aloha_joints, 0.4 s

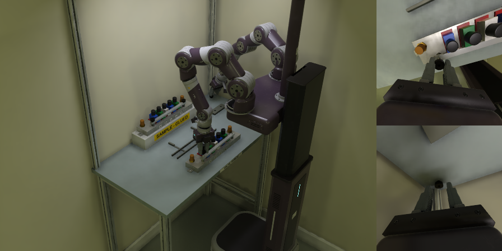R joints 15 64 53 34 3 3 -2, 576 -331 49, 44 -12 -89, 27 96 0, 37. L joints 15 38 57 111 0 -27 135, 224 231 96, 1 0 -100, -50 -87 -1, 24. Torso joints 927. Base. Camera -790 1575 1382, 53 -64 -56, -77 -64 0
[0.258, 0.666, 0.987, 1.946, 0.001, -0.466, 2.364, 0.25, 0.270, 1.114, 0.921, 0.591, 0.044, 0.044, -0.037, 0.40, 0.927, 0.000, 0.000, 0.000]

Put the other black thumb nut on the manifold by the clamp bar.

[0.257, 0.587, 1.084, 1.885, 0.003, -0.423, 2.363, 0.00, 0.279, 1.174, 0.771, 0.729, -0.011, -0.014, 0.029, 0.40, 0.926, 0.000, 0.000, 0.000]
